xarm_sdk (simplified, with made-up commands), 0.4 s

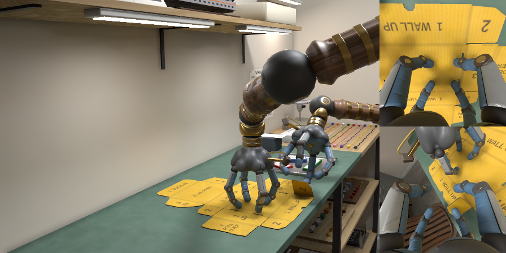R 573 -62 95, 1 75 -66, -1 -66 -75, 80, tips 0 -50 179, 49 0 179, -1 50 179, -49 0 179. L 690 68 19, 0 1 -100, -70 71 1, 73, tips 0 48 178, 43 0 177, 0 -44 177, -44 0 177. Base. Camera 203 1202 472, 52 -84 -17, -85 -53 -3
right.set_servo_cartesian([572.9, -62.3, 95.0, -131.5, 0.1, -0.9])
right.set_gripper_position(347)
right.move_thumb(0.0, -49.6, 178.6)
right.move_index(49.4, 0.0, 178.9)
right.move_middle(-0.6, 49.8, 179.2)
right.move_ring(-49.4, 0.0, 178.9)
left.set_servo_cartesian([689.9, 68.1, 19.2, 179.4, 0.4, -135.5])
left.set_gripper_position(316)
left.move_thumb(0.0, 48.2, 177.7)
left.move_index(43.3, 0.1, 176.8)
left.move_middle(0.1, -44.1, 176.6)
left.move_ring(-44.3, 0.3, 177.3)
base.move(0.0, 0.0, 0.0)

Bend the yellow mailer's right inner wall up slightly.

right.set_servo_cartesian([613.5, -137.6, 91.5, -140.0, 0.2, -1.0])
right.set_gripper_position(348)
right.move_thumb(0.0, -49.8, 178.6)
right.move_index(49.8, 0.0, 179.0)
right.move_middle(0.4, 49.8, 179.2)
right.move_ring(-49.8, 0.0, 179.0)
left.set_servo_cartesian([689.6, 67.8, 9.3, 180.1, 0.4, -135.7])
left.set_gripper_position(344)
left.move_thumb(0.0, 48.7, 178.6)
left.move_index(48.8, 0.1, 178.7)
left.move_middle(0.0, -48.9, 178.5)
left.move_ring(-48.5, 0.4, 178.9)
